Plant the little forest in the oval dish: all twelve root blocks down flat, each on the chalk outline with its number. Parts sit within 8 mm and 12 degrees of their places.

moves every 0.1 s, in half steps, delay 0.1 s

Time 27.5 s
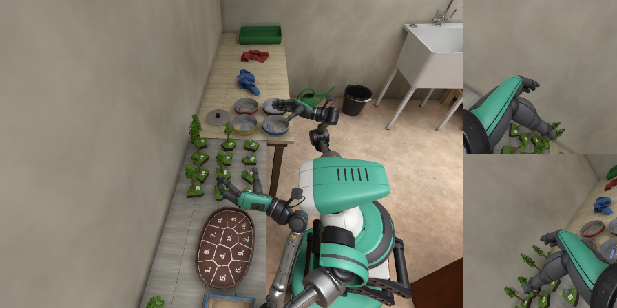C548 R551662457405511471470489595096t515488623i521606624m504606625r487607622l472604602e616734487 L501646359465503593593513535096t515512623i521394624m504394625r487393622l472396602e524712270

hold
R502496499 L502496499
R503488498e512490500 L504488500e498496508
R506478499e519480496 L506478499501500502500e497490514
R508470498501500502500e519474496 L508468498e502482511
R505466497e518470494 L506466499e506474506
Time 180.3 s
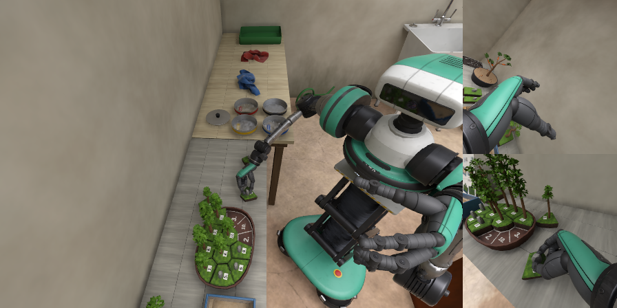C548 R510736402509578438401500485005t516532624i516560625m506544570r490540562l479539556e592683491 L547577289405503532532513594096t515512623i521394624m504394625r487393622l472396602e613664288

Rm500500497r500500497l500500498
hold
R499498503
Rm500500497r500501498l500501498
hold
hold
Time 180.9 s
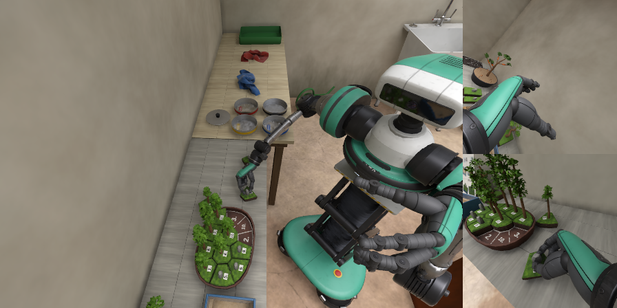C548 R509736403509578438401500485005t515532624i516560625m507544564r490541557l479541552e592682491 L547577289405503532532513594096t515512623i521394624m504394625r487393622l472396602e613664288

R500488500m500501499r499501499l500501499
R499474498
R496454493500498500500
R492436486500496500500r500502499
R486420476500494500500
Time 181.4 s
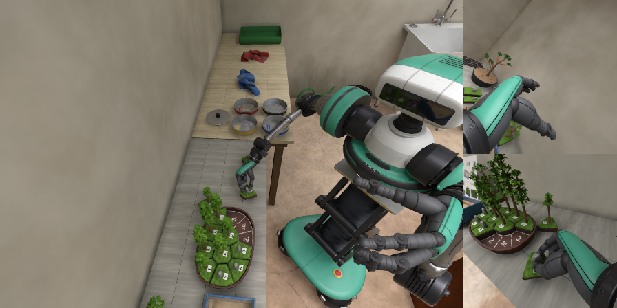C548 R509729402510578438401500484006t515532624i516560625m507545563r490542556l478542551e592681492 L547577289405503532532513594096t515512623i521394624m504394625r487393622l472396602e613664288

R482410466500494500500e453478503
R480418458500498500500
R481434448500504500500
R486456441500512500500
R491478438500520500500t502512496i501488496
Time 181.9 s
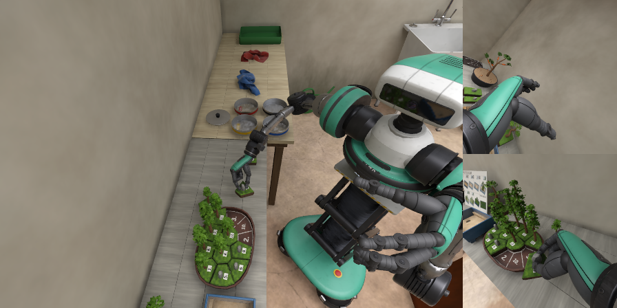C548 R504708390510578438401500484006t515532624i516560625m507545563r490543555l478542550e579677491 L547577289405503532532513594096t515512623i521394624m504394625r487393622l472396602e613664288

R495496433500528500500
R500506430500534500500
R508510430500536500500
R510510431498536501500
R512514435499536503500
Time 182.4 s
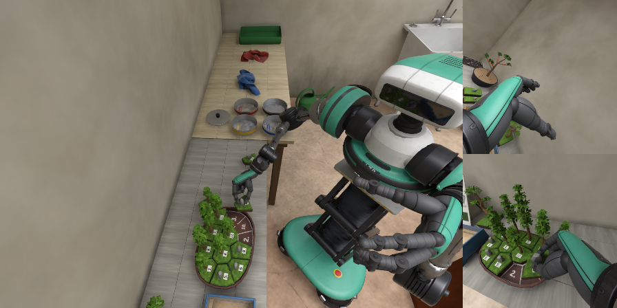C548 R503709372493578438401501513006t516532624i516560625m507545563r490543555l478542550e569690476 L547577289405503532532513594096t515512623i521394624m504394625r487393622l472396602e613663288

R512518437501536502500
R510528438500536500500
R509536441500534500500
R509542448500530500500e510528419
R505540457500526500500
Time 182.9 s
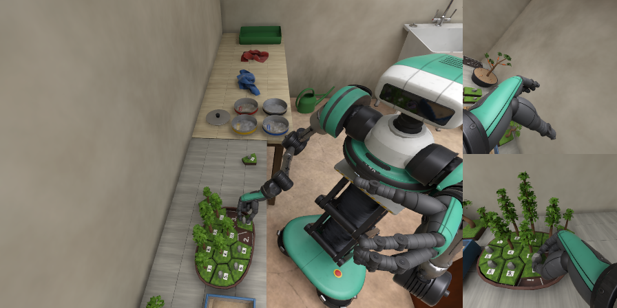C548 R505716357474578443409501542006t516532624i516560625m507545563r490543555l478542550e570706450 L547577289405503532532513594096t515512623i521394624m504394625r487393622l472396602e613663288

R503530473500518500500
R502520485500510500500
R502508492
hold
R500498500500500500500
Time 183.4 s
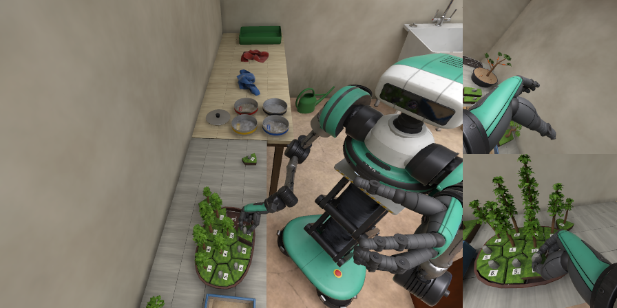C548 R506723350466578447416500554006t516532624i516560625m507545563r490543555l478542550e572709439 L547577289405503532532513594096t515512623i521394624m504394625r487393622l472396602e613664288

hold
R501500502
R500502504499494503500
R502504508498490504500
R501508506
R500510504
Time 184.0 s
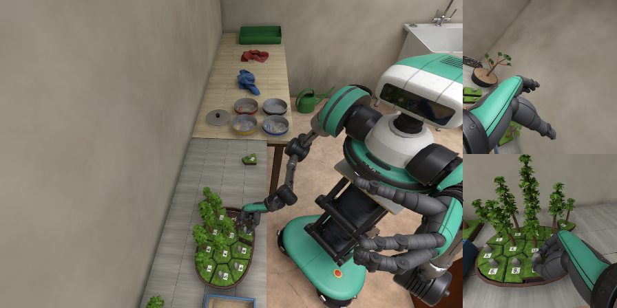C548 R506724351467577445414499551006t516532624i516560625m507545563r490543555l478542550e573709441 L547577289405503532532513594096t515512623i521394624m504394625r487393622l472396602e613664288

R500510500
R500510500
R502510499
R503510501
R500510500
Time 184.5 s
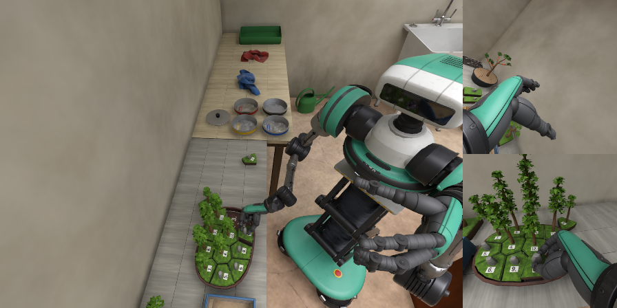C548 R506727351467577445414499551006t516532624i516560625m507545563r490543555l478542550e573709442 L547577289405503532532513594096t515512623i521394624m504394625r487393622l472396602e613664288

R500510500
R499510498
R501512497
R501510497
R499508498
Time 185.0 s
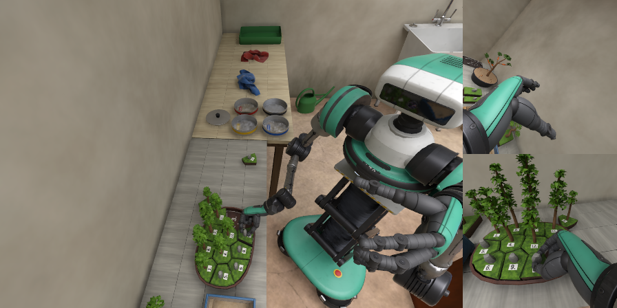C548 R506730350467577445414500551006t516532624i516560625m507545563r490543555l478542550e574709442 L547577289405503532532513594096t515512623i521394624m504394625r487393622l472396602e613664288

R500510500
R500510500
R500506500t500512497
hold
hold
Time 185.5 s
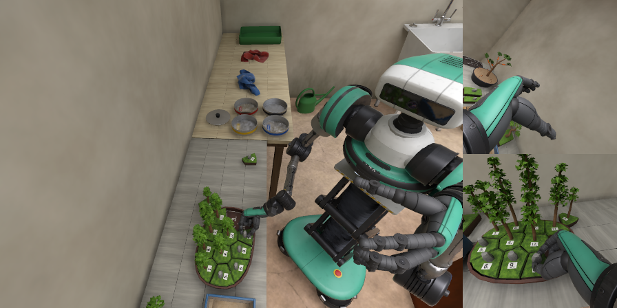C548 R505733350467577445414499551006t516532624i516560625m507545563r490543555l478542550e575710442 L547577289405503532532513594096t515512623i521394624m504394625r487393622l472396602e613664288

Rt500508498i501492498
Rt500502499i500498499
R501496502t500499500i500501500
R501494502t501499500i500501500e492496507
R505488509t501498500i500502500
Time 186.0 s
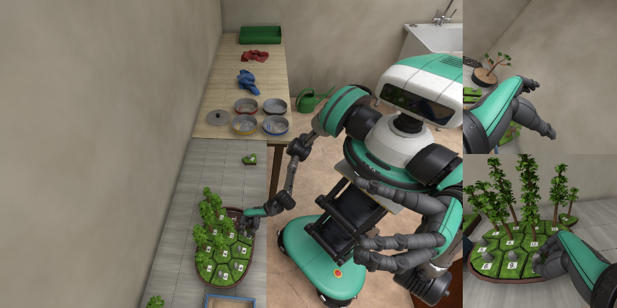C548 R506732350467577445414500551008t515530624i515562625m507545563r490543555l478542550e575710442 L547577289405503532532513594096t515512623i521394624m504394625r487393622l472396602e613664288

R510482517501500497500t501497500i500502500
R516474528t500493500i500507500m500500502r500499502l500499501
R519468535502498499500t499492500i499510500m500497504r500498506l500499503
R511472542m500500505r500499504l501498506
R499482549m500500506r500497504l500499504
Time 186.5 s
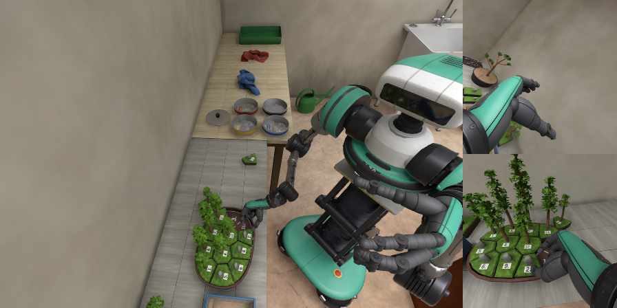C548 R509726357468577445413500550019t515523624i515571625m507543566r490541559l478541552e575708448 L547577289405503532532513594096t515512623i521394624m504394625r487393622l472396602e613664288

R486492566502498499500m500500506r500498504
R476500584m499500505l500500502e501464583
R469502597500494500500m500500503
R471504603500492500500m500500502r500500502
R478504604500490500500l500500502
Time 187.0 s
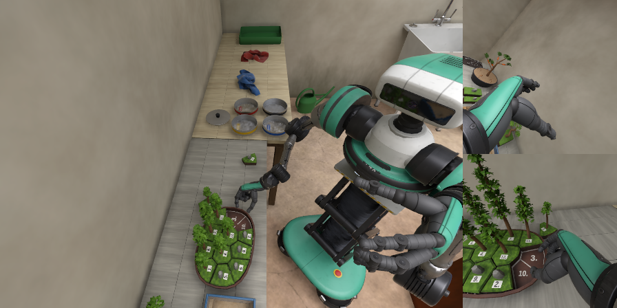C548 R504725378470578445412500547023t515521624i515573625m506543573r490539564l478540557e576700467 L547577289405503532532513594096t515512623i521394624m504394625r487393622l472396602e613664288

R482502604500490500500r500501501
R488500605500490500500r500501501l501500501
R494498604500490500500l501500501
R501494604500494500500
R507492605502496499500l500499501
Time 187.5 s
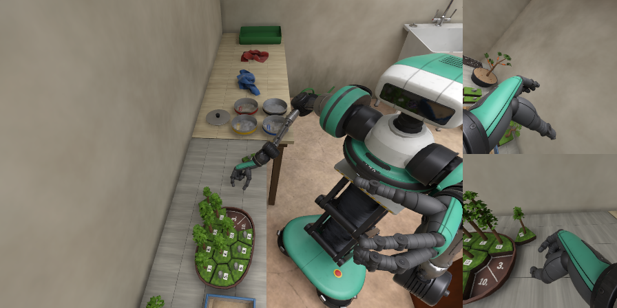C548 R501725406476578442407500538023t515521624i515573625m507543574r490540566l479540559e585680491 L547577289405503532532513594096t515512623i521394624m504394625r487393622l472396602e613664288

R512490607e591468527
R517488604e601488510
R524486602501504502500e607494499
R528484602500506500500e600492492
R533488599500506500500e596490485
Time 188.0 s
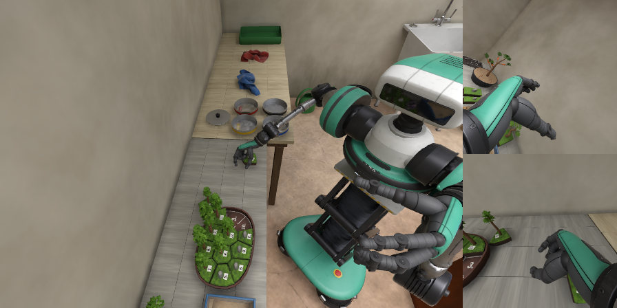C548 R506721435476578443408500538023t515521624i515573625m507543574r490540566l479539560e609671497 L547577289405503532532513594096t515512623i521394624m504394625r487393622l472396602e613664288

R538494596500506500500e588488480
R543508593500506500500e582486477
R546520589500506500500e570496470
R540530576e557502471
R534536557500504500500e539508475
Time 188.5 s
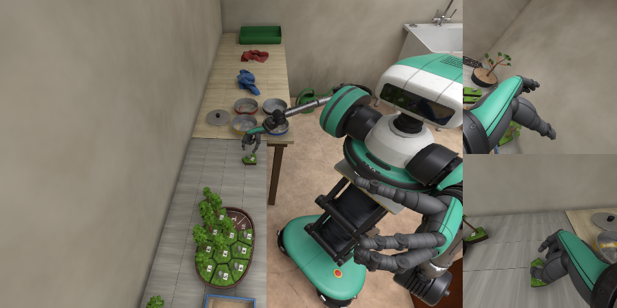C548 R517723460473578444410500544023t515521624i515573625m507543574r490540566l479539560e633668491 L547577289405503532532513594096t515512623i521394624m504394625r487393622l472396602e613663288

R519532533e519514482
R507524512e506518487
R503512501e504514491
R501504497e502506496
hold
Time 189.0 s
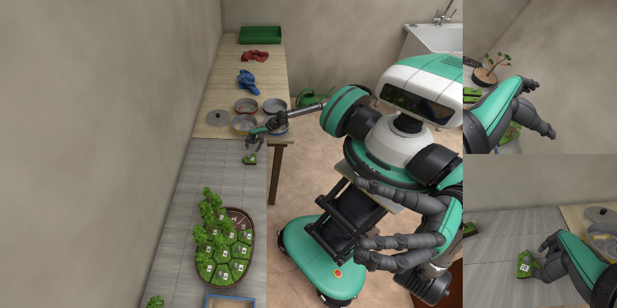C548 R521729467472578444411500545023t515521624i515573625m507543574r490540566l479539560e638672487 L547577289405503532532513594096t515512623i521394624m504394625r487393622l472396602e613664288

hold
R495506496e499514494
R491512489t500503500i501497500e496530486
R486522480t500504499i501495499l500500499e495548475
R484528472t500502500i500498500e491560466
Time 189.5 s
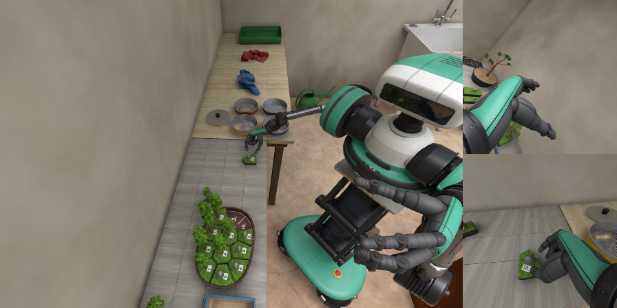C548 R519731465473578444411500545021t515522624i515572625m507543574r490540566l479539560e638675485 L547577289405503532532513594096t515512623i521394624m504394625r487393622l472396602e613663288

R486524476t500502500i500497500
R493516484t500506499i500494499m500500498r500500498l501501499
R498508492t500501500i500499500m500500501r500500501l501500500
Rt500498500i500502500r500500501l500500501
Rr500500501
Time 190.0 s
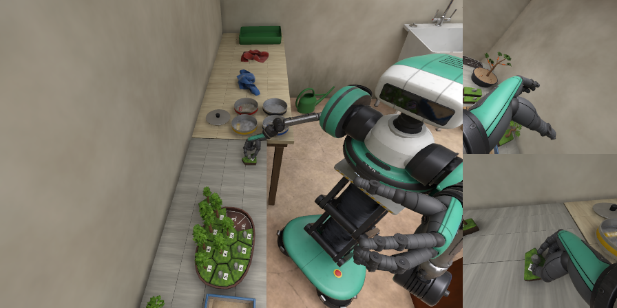C548 R517736460473578444411501545014t516527624i515568625m507543574r490540566l479539559e636684480 L547577289405503532532513594096t515512623i521394624m504394625r487393622l472396602e613663288

Rt499500501i499498500
Rt499503501
Ri500496500
Rt499505500i500496500
Rt499506499i500496500
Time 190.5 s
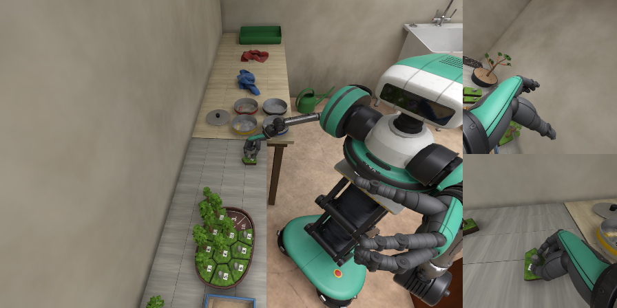C548 R517736460473578444411501545013t516526625i515566625m507543575r490540566l478539560e636684480 L548577289405503532532513594096t515512623i521394624m504394625r487393622l472396602e613664288

Rt499506499i500501500
Rt499505500i500501500
Rt500502499i501497499m500500499
Rt500506498i501491498m500500498r500500498l501500498
Rt500508497i501490497m500500497r500500497
Rt500506499i501493499m500500497r500500497l501500497
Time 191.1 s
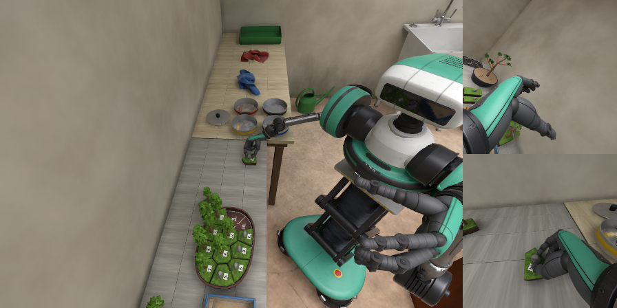C548 R517736460473578444411501545007t516531624i516564625m507543574r490540566l479539559e636684480 L548577289405503532532513594096t515512623i521394624m504394625r487393622l472396602e613664288

Rt500506498m500500497r500500497
Ri501495499m500500497r500500497l501500497
Rt499505499i500496499m500500497r500500497
Rt499504499i500497499m500500497r500500497l500500498
Rm500500497r500501498l500501499
Rt500504499m500501498
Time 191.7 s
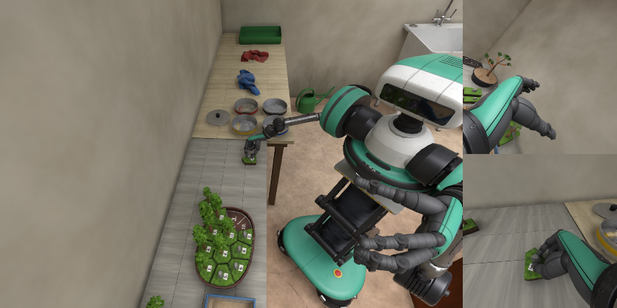C548 R517736460473578444411500545006t516532624i516562625m507543568r490540560l479539554e636684480 L547577289405503532532513594096t515512623i521394624m504394625r487393622l472396602e613664288

Rr499502499l500501499
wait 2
Rt500503499
Rt500501500i500499500
Rt500499500i500501500
Rt500499500
Rt500498500i500502500
Rt500497500i500503500
Rt500497500i500504500
Rt500497500
Ri500503500
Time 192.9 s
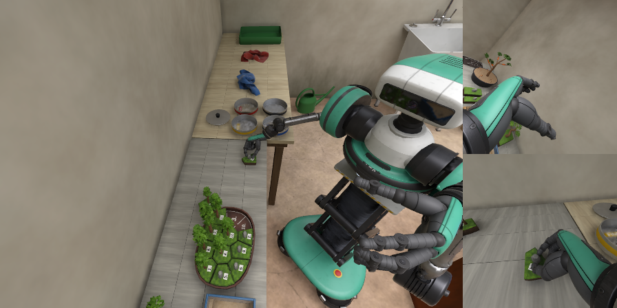C548 R517736460473578444411501545011t516529624i516565625m507544566r490542559l479541553e636684480 L547577289405503532532513594096t515512623i521394624m504394625r487393622l472396602e613664288

hold
Rt499501501i499502501m499499508r500498507l500499506
Rt499503501i499499501
Rt499504500i500497500r500499506
Rt499506500i500495500
R498502501t499506500i500497500
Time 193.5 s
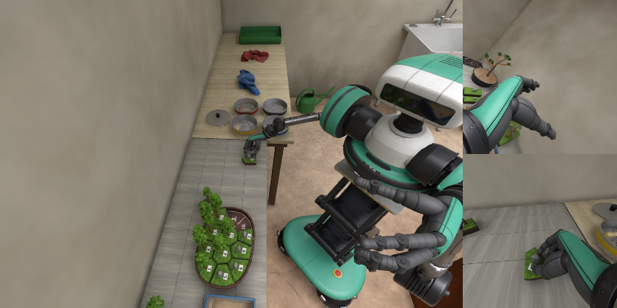C548 R517736460473578444411501545010t516530625i515567625m506543574r490540566l478539559e636684480 L548577289405503532532513594096t515512623i521394624m504394625r487393622l472396602e613664288

Rt499505500i499500500
Rt499504499i500496499
Rt499508497i501491498m500500498r500500498l501500499
Rt500510496i502489497m500500497r500500497l501500497
Rt499507497i501492498m500500497
Rm500500497r500500497l500500498
Rm500500497l500501498
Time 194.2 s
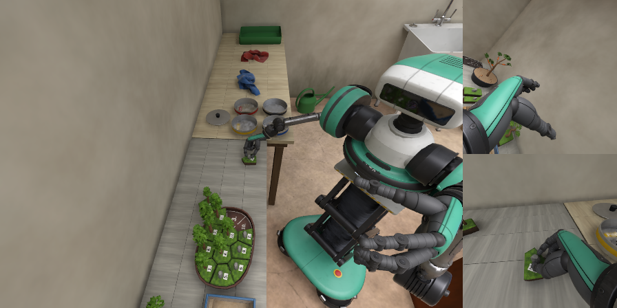C548 R517736461472578444411500545008t516531624i515565625m506543571r490540563l479540557e636684480 L547577289405503532532513594096t515512623i521394624m504394625r487393622l472396602e613664288

Rr500501498
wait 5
Rm500501499r500501499
Rt500505499i501495499m500501500r500501500
Rt499498500i500500499m500500502r500500502l500500502
Rt499493500i500505500m500499504
Rt499492500i500506500m500499504r500500502
Rt499492500m500499503r500500502l500500502
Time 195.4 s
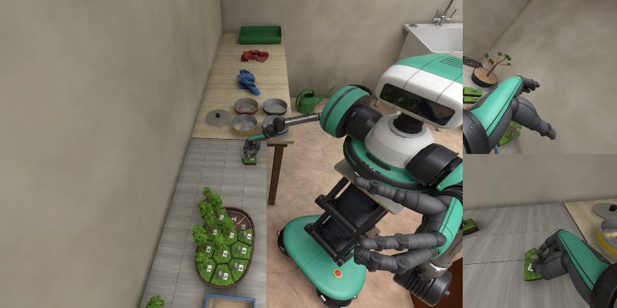C548 R517736460472578444411500545010t516530624i515566625m506544570r490541562l478541556e636684480 L547577289405503532532513594096t515512623i521394624m504394625r487393622l472396602e613664288

Rt498493500i500502500m500500502r500500502
Rt498494500m500501502r500500502
Rl500499501
R502500499t498496501r500499501
Rt498498501i500499500r500499501l501499501
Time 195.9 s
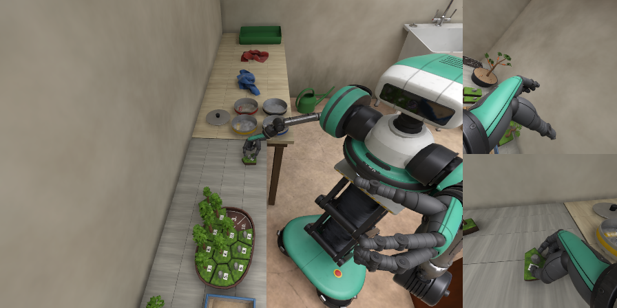C548 R517736460473578444411501545021t516522624i515571625m506544574r490541565l478540559e635684480 L547577289405503532532513594096t515512623i521394624m504394625r487393622l472396602e613664288

Rt499504500i500496500
Rt499505500
Rt499505500i500495500
Rt499505500i500495500
Rt499505500i499500500
Rt499505500
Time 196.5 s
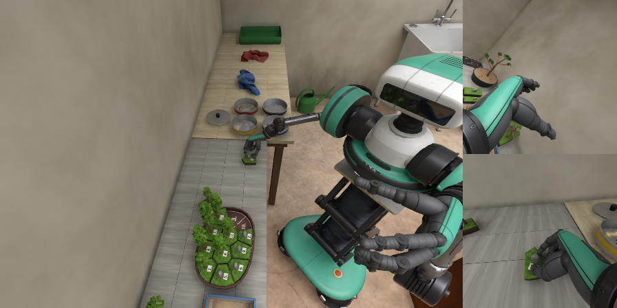C548 R517736460473578444411501545016t516525625i515567626m506544574r490540566l479539559e636684480 L548577289405503532532513594096t515512623i521394624m504394625r487393622l472396602e613664288

Rt499505500
Rt499506500
Rt498506500
Rt498506499
Rt498507499
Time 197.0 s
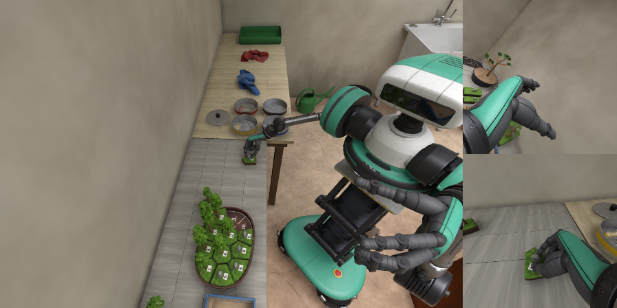C548 R517736460473578444411501545010t517531625i515567626m506544574r490540566l479539559e636684480 L548577289405503532532513594096t515512623i521394624m504394625r487393622l472396602e613664288

Rt498504499i500498500
Rt499507498i501493499m500500499r500500499l500500499
Rt500511496i502488497m500500497r500500497l500500497
Rt500514495i502486496
Rm500500497r500500497l501500497
Rm500500497r500500497
Rm500500497r500500497l501501498
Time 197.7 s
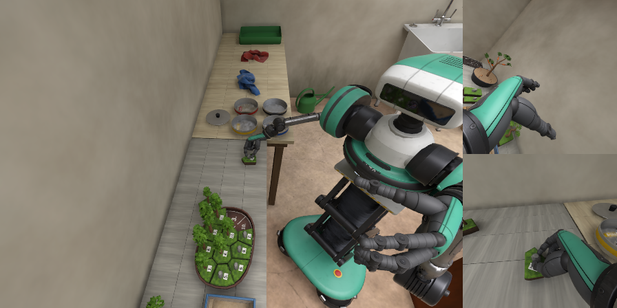C548 R517736460472578444411500545004t516535624i515564625m506544571r490540562l479539556e636684480 L548577289405503532532513594096t515512623i521394624m504394625r487393622l472396602e613664288

Rm500500497r500500497l500500498
hold
Rm500500497r500501497l500500498
R499492498e500504496
R495482496500498500500m500500497l500501498e499508494
R480466486501492502500t501508498i501493499m500500497r499501499e482516497
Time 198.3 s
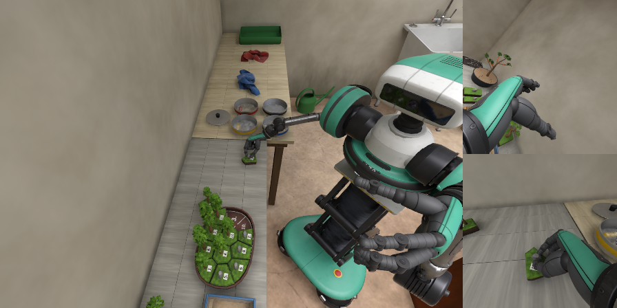C548 R517735460473579444411501545003t515536624i515564625m507544565r490541558l479540552e636684480 L547577289405503532532513594096t515512623i521394624m504394625r487393622l472396602e613664288

R465454477500484500500t502505499i501497499m500501498l500501499e460512515
R448450459500476500500t502506499i501495499m500501500r500502500l500501500e434504534
R437454442500472500500t502507498i501493498m500500501e412500540
R439458425500472500500t502508498i501492498r500501500e408502534
R449462414500472500500t502509497i501490497m500500499
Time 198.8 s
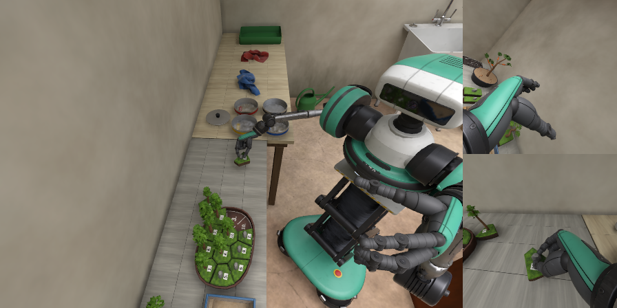C548 R505724449484579440404500527004t515536624i515565625m507545564r490543557l478541552e623687485 L547577289405503532532513594096t515512623i521394624m504394625r487393622l472396602e613664288

R459466408500474500500t502510497i501489497r499500499
R469466405500478500500t502511496l500500499
R475466403500480500500r500501499
R478466401499482503500
R485470400499486503500
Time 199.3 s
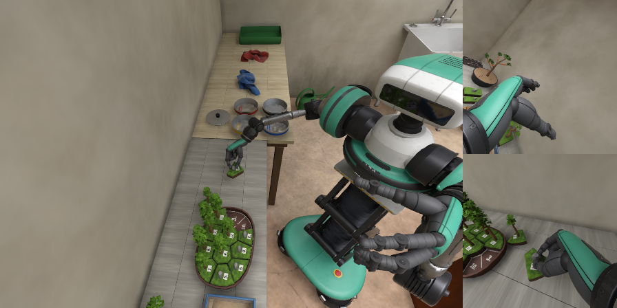C548 R495715423498579438400501505003t516537624i515565625m507545563r490543556l478541551e600687489 L547577289405503532532513594096t515512623i521394624m504394625r487393622l472396602e613663288

R493472397500490500500
R501482397
R509492397500504500500
R516508398500510500500
R522520401498516501500
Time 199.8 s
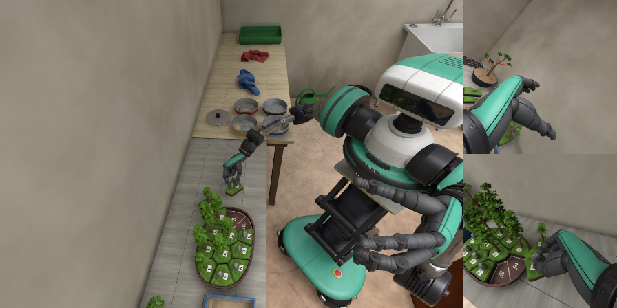C548 R495711395500579439400500501003t516537624i515565625m507545563r490543556l478541551e582689484 L547577289405503532532513594096t515512623i521394624m504394625r487393622l472396602e613663288

R526532403498520501500
R528538406498522501500
R528540418500520500500
R525536432500518500500
R517526450501514502500t503510497i502489497
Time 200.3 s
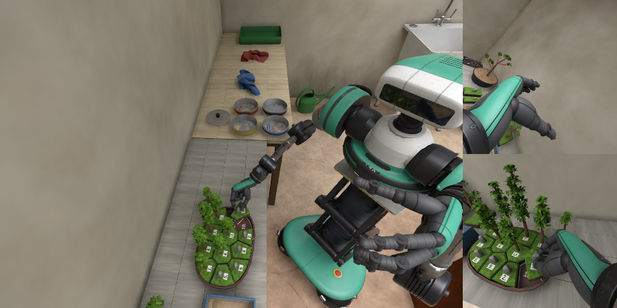C548 R501721370489579439402501519003t516537624i515565625m507545563r490543556l478541551e579704464 L547577289405503532532513594096t515512623i521394624m504394625r487393622l472396602e613663288

R510516471501508502500e505514469
R506506487500504500500
R502502496
hold
hold
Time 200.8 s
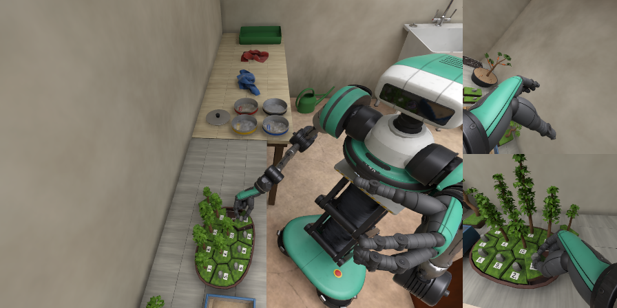C548 R503724364485579440403500524003t517537624i515564625m507545563r490543556l478541551e581708456 L547577289405503532532513594096t515512623i521394624m504394625r487393622l472396602e613664288

hold
R500500504499502503500
R500502504498508504500
R502502503499510505500
R504502502499510505500
R502502503499510505500
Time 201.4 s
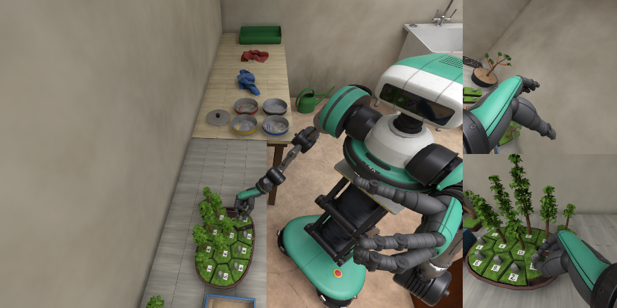C548 R503724365480578440404498529003t517537624i515564625m507545563r490543556l478541551e583709455 L547577289405503532532513594096t515512623i521394624m504394625r487393622l472396602e613664288

R502504503499510505500
R502506503499508503500
R501508502
R500510500
R500512500
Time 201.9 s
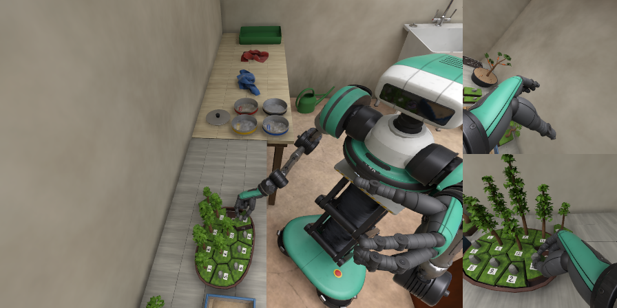C548 R503726366474577441407495536003t517537624i515564625m507545563r490543556l478541551e587711454 L547577289405503532532513594096t515512623i521394624m504394625r487393622l472396602e613664288

R500512500
R502510499
R502510499
R502510499
R502510499
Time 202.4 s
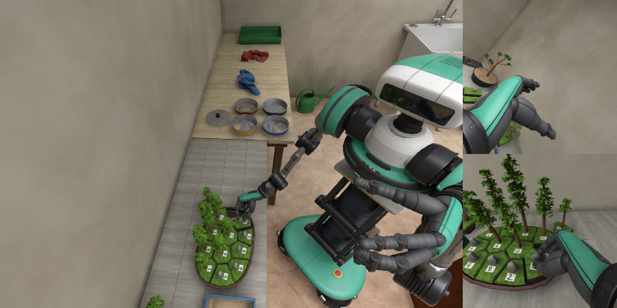C548 R503730365474577441407495536003t517537624i515564625m507545563r490543556l478541551e588711453 L547577289405503532532513594096t515512623i521394624m504394625r487393622l472396602e613664288

R502510499
R502510499
R501508497500502500500
R501508497
R502510499
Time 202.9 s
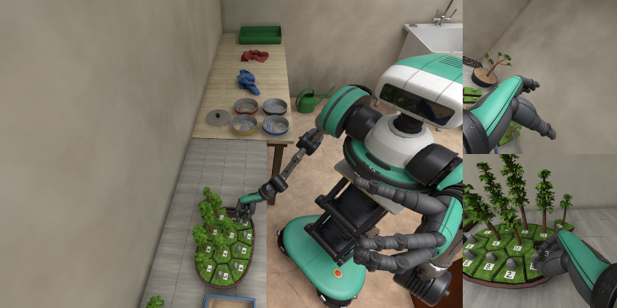C548 R504733365473577442407495536003t517537624i515564625m507545563r490543556l478541551e589711453 L547577289405503532532513594096t515512623i521394624m504394625r487393622l472396602e613664288

R502508499
R500498500
R500498500
hold
hold
